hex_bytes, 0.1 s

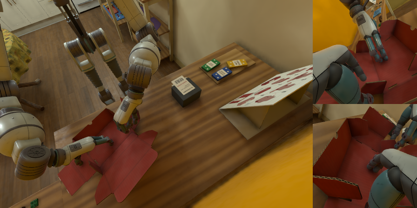R -376 674 154, 4 100 -4, 80 -1 61, 119, tips 21 -22 147, 30 137 148, 7 138 147. L -190 602 252, 3 99 -16, 59 11 80, 20, tips 21 -30 153, 22 -86 155, 9 -54 93. Base. Camera 688, -10 85 52, 99 11 0

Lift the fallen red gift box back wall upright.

800800800800800800004800800800800800800800800800807802816800800800D50800800800800800800800800800800800800
